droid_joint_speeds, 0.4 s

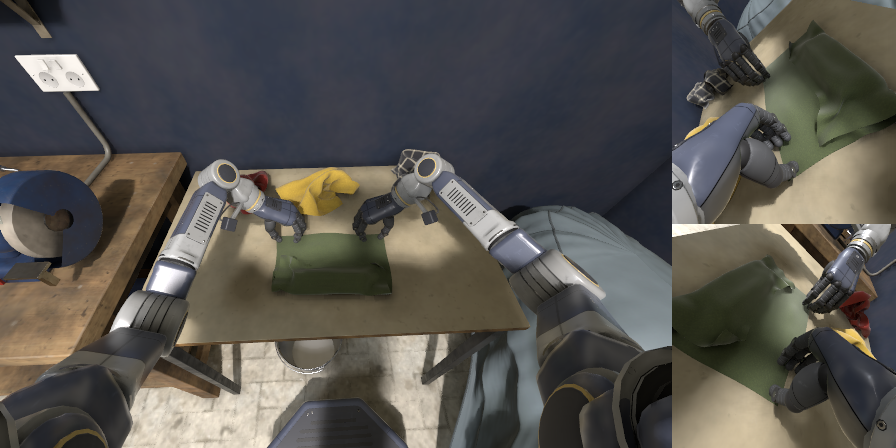R joints 32 60 -69 57 91 -78 -75, 552 -128 817, 0 3 -100, -1 100 3, 30, tips 15 24 124, 21 69 125, 4 70 125, -13 70 121, -28 72 109. L joints 18 49 -36 56 65 -90 -76, 557 104 817, 0 -3 -100, 0 100 -3, 30, tips 15 -24 124, 21 -69 125, 4 -69 125, -13 -70 122, -28 -72 109. Torso joints 545. Base. Head -3 50. Camera 111 -5 1402, 64 -3 -77, -5 -100 0

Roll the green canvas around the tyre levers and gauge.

[0.01, -0.02, -0.01, 0.03, -0.02, 0.01, 0.03, 0.69, 0.000, 0.000, 0.000, 0.000, 0.000, 0.000, 0.000, 0.000, 0.000, 0.000, 0.000, 0.000, 0.000, 0.000, 0.000, 0.00, -0.02, -0.02, 0.02, -0.02, 0.03, 0.00, 0.69, 0.000, 0.000, 0.000, 0.000, 0.000, 0.000, 0.000, 0.000, 0.000, 0.000, 0.000, 0.000, 0.000, 0.000, 0.000, 0.000, 0.000, 0.000, 0.000, 0.00, 0.00]
